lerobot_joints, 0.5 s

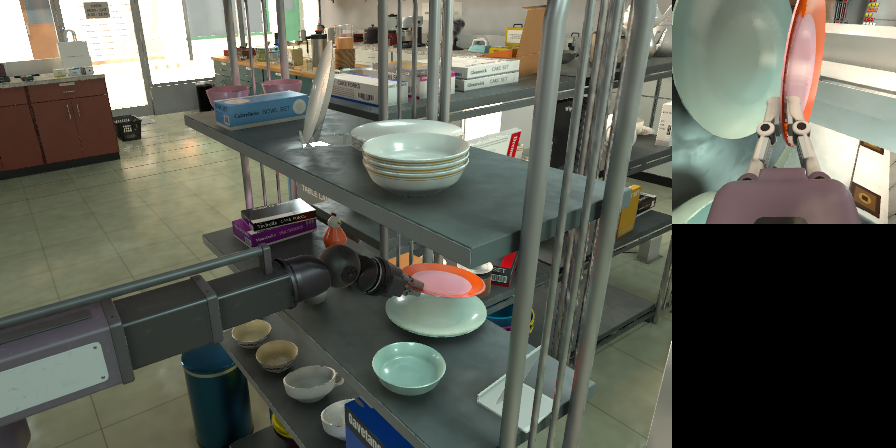R joints -43 109 102 0 -30 89, 674 592 85, 63 60 -50, 35 36 87, 3. Torso joints 555. Camera 732 -303 599, -21 90 -39, 98 21 -4
{"j1.pos": -43.5, "j2.pos": 109.1, "j3.pos": 102.0, "j4.pos": 0.3, "j5.pos": -30.1, "j6.pos": 88.7, "grip.pos": 5, "t1.pos": 554.8}

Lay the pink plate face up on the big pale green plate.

{"j1.pos": -44.0, "j2.pos": 109.6, "j3.pos": 102.5, "j4.pos": 0.0, "j5.pos": -30.4, "j6.pos": 90.7, "grip.pos": 0, "t1.pos": 551.9}
